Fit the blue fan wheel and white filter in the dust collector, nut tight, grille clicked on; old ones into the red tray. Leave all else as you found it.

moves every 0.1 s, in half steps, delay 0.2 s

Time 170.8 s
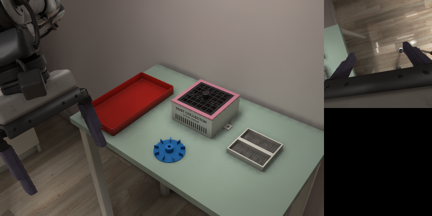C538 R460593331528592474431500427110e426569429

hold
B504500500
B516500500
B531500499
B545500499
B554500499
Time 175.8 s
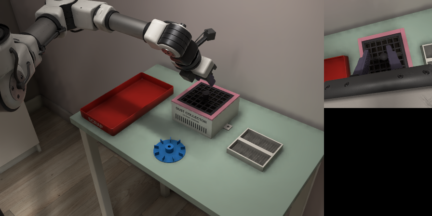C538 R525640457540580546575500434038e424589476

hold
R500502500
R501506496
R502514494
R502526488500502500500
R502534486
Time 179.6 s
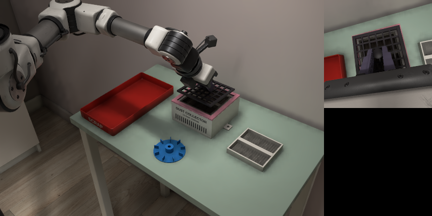C538 R525640452541581543571501430021e426589476

R499506449495536511500
R499508449493536508500
R499510449493538508500
R497510451494538506500
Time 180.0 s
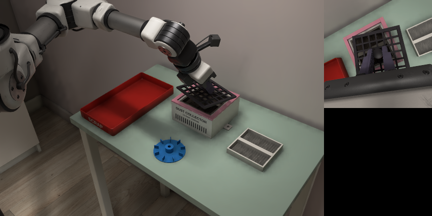C538 R525639442543585529552503414021e425588476

R497510451494536505500
R499510449495536503500
R499512449495538503500
R498510451496538501500
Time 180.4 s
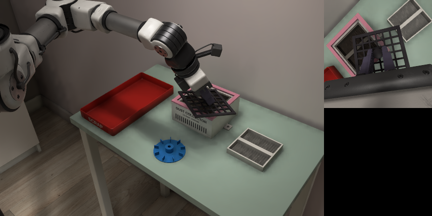C538 R524641433545588515530501404021e424589476

R498510451494538498500
R497510449495538496500
R497510451495538494500
R498510451495536494500
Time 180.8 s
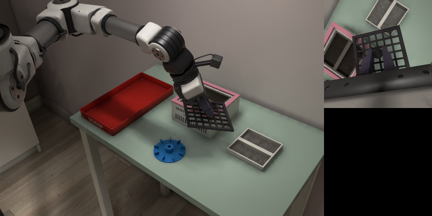C538 R524643422547588499502498400021e424592476

R498510451496536492500
R499510449497538491500
R497510451497536491500
R497512451497536489500
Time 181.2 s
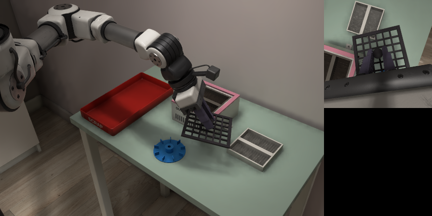C538 R523646410549585481471496404021e424598476

R498520451496536486500
R498530451496534486500
R499554456496530486500
R497574461497526489500
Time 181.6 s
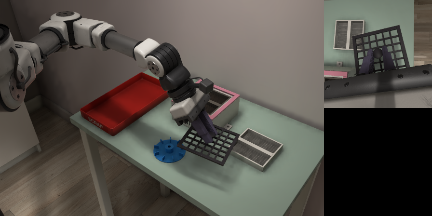C538 R523649399549580466446497416021e424605475

R498578479499516491500
R499568491
R499548497
R499530502
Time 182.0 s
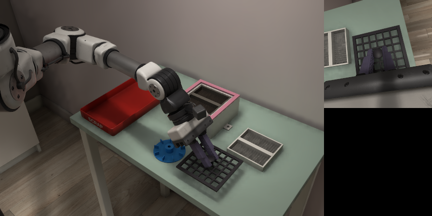C538 R523664392549576457434501425021e423615473

R499514502
R499510502
hold
hold
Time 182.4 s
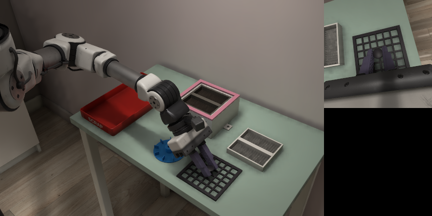C538 R522668392550575457434501425021e422617473

R499506502501500503518
R499504502
R499502502
hold
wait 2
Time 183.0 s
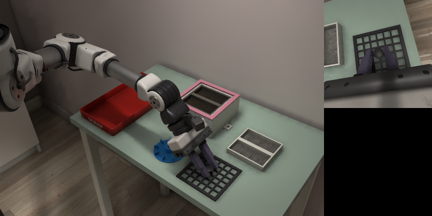C538 R522668393550575457434501425039e422617473

hold
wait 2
R500490500
R500476500
R501456503
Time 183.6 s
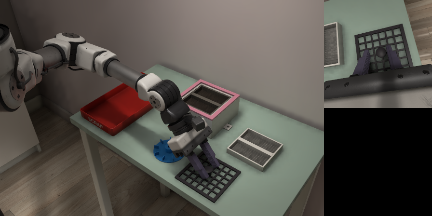C538 R522668392549576457434500425039e423616473

R501442509500500500494
R501434532
R503436558499500497500
R504454581
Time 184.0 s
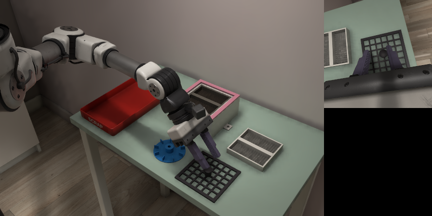C538 R522656395549576457434501425039e422610475

R505472598496500499500
R505480604496500499500
R505482606497502497500
R505482604
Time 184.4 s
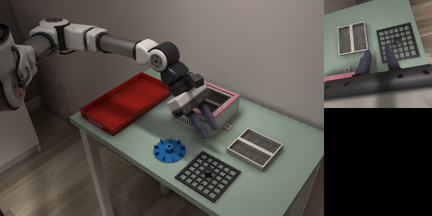C538 R524649415550574456434500425033e411606477

R505482604499500497500
R504484602499500497500
R505486598499500497500
R504494581499500497500
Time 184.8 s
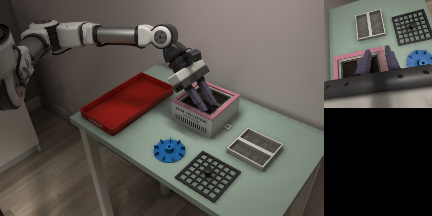C538 R525645437551573455433500425033e405608476

R504504562498500499500
R501514536
R502520515
R501516504
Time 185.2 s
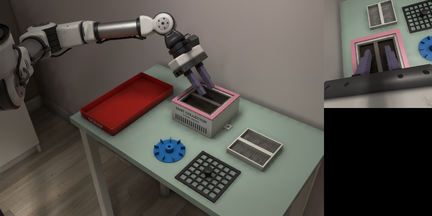C538 R526645451552572453433500426033e405610476

hold
hold
hold
R500506500
R502514501
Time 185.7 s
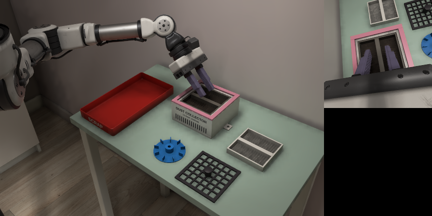C538 R526647452552572454433500425033e405610476

R502524501500498500500
R500530500
R500526500
R500518500
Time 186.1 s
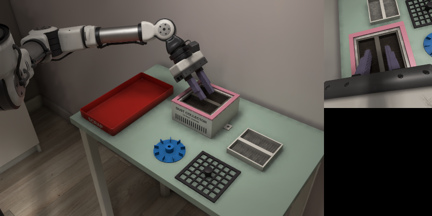C538 R526652452552572454434500425033e405613475

hold
R500504500
R500500500500500500468
R500500500
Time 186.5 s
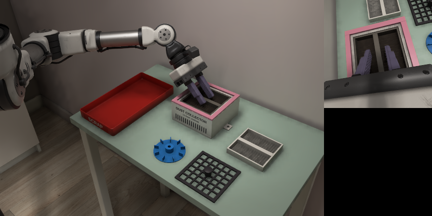C538 R526654452552572454434500425033e405614475

hold
hold
hold
hold
hold
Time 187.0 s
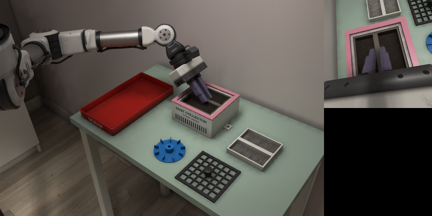C538 R526654452552572454434500425011e405614475

hold
R500490500
R500476500
R497456501500498500500
R495444503499496502500
R482446511502486507500
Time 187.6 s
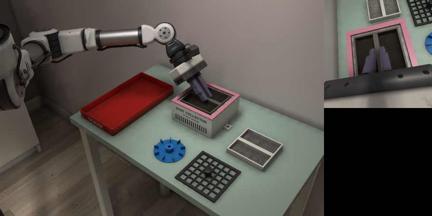C538 R526651452552572454434500425011e405611476

R471458520503476511500
R461478525504470514500
R458494527503468516500
R458502527504466514500
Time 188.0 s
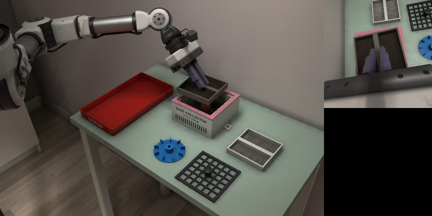C538 R521641455553576462444498417011e399601477

R458502527505464512500
R456502526505464512500
R456502528505464510500
R458504529506462508500
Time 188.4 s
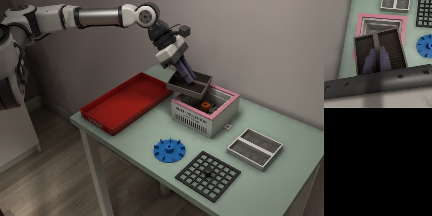C538 R512641460553582478468496405011e390592476

R458504527505462506500
R456502526505462504500
R456502526506462502500e462482486
R458502529506462500500e462488486
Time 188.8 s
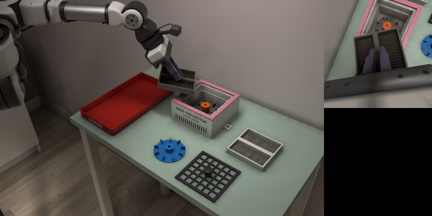C538 R503642466552585496495499400011e381584473

R458504529504462499500
R456504526505462497500
R456504526506462495500
R458502529506464494500
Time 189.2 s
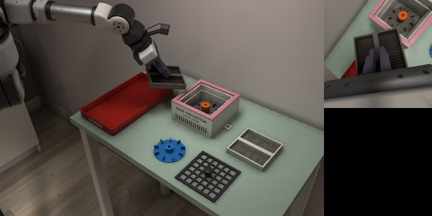C538 R494642472551585514523502403011e373582470

R458502527507464492500
R456504526507464490500
R456508526505464489500
R456516528506464487500
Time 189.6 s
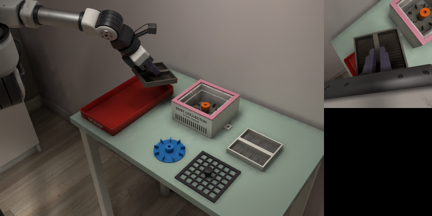C538 R486643477550582529545504411011e367584468

R458530527507466485500
R464556522506472487500
R471578518505478489500
R484582510504486495500e490568486
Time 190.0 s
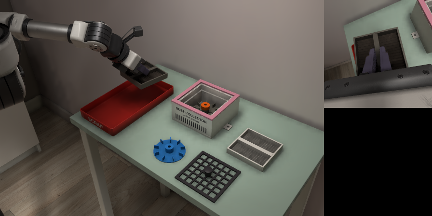C538 R476648484547574547569502428011e358597462

R495572503
R498550499500500500500
R498530499
R500514500
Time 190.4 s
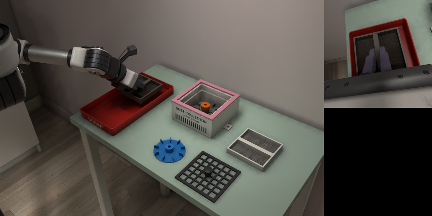C538 R473664485546572552575501434011e357609460

R500504500
hold
hold
R500502500500500500521
hold
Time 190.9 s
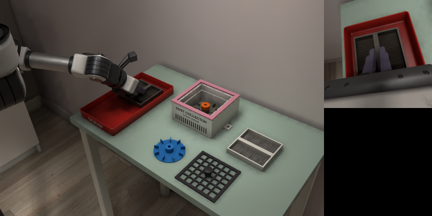C538 R473666485547572552575500434011e357610459

hold
hold
hold
hold
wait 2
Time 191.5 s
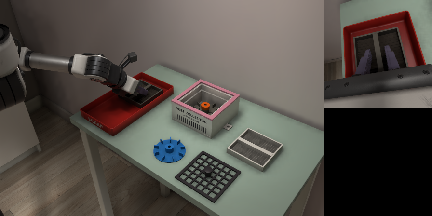C538 R473666485547572552575500434032e357610459

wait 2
R500488500
R502474501
R508452496499502504500
R518438491497506510508e523440528
R536442480497512518500e555428545
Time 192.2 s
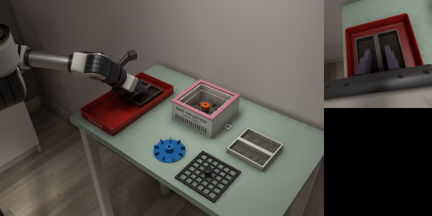C538 R473663485546572552575500434032e357607460

R552454468494516525500e579428554
R563472461491520529500e598438554
R565484460489522528500
R565488460487524527500
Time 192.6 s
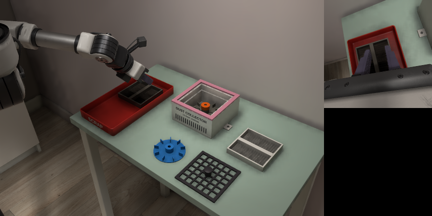C538 R481651480540580545567508427040e373592470

R563490461487524527500
R564490461487524527500
R565490460488524526500
R563488459486526525500
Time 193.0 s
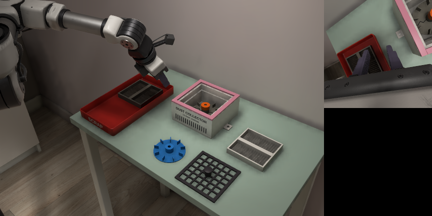C538 R495649472529590532551514415040e394584476

R563490459484526524500
R563490461483526522500
R563492461483526520500
R563496461483528520500
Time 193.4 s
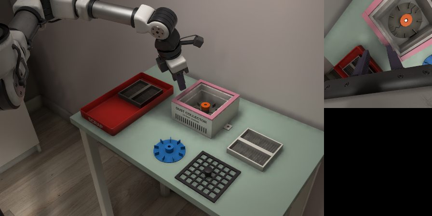C538 R509647463516597518532512406040e415581477

R560506462481526519500
R547528469485520514500
R534546479491514510500
R518544489494508505500
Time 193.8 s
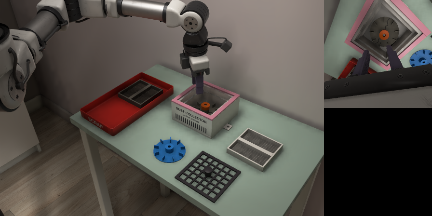C538 R521647455503600503512503401040e433584474

R505532497
R500518500
hold
hold
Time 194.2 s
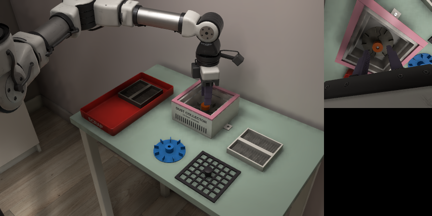C538 R525655453500600500507500400040e437588473

hold
R499504502
R497512501
R497522501500502500500
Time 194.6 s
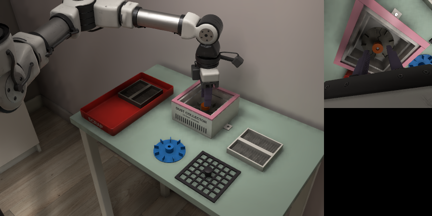C538 R525656453500600500507500400040e437588473

R500526500
R500524500
R500518500
hold
